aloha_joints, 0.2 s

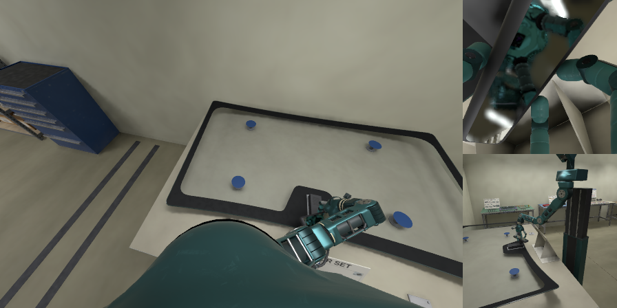R joints 75 36 61 29 -91 102, 229 -471 145, -19 -1 -98, -98 -8 19, 57, tips 0 -57 152, 23 13 148, -23 13 148. Torso joints 833. Base. Camera 103 -9 900, 60 -7 -79, -12 -99 0
[1.314, 0.623, 1.058, 0.498, -1.591, 1.783, 0.38, 0.000, -0.057, 0.152, 0.023, 0.013, 0.148, -0.023, 0.013, 0.148, 0.833, 0.000, 0.000, 0.000]

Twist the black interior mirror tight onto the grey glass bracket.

[1.305, 0.589, 1.117, 0.453, -1.502, 2.019, 0.28, 0.000, -0.017, 0.143, 0.002, 0.001, 0.137, -0.002, 0.002, 0.137, 0.833, 0.000, 0.000, 0.000]
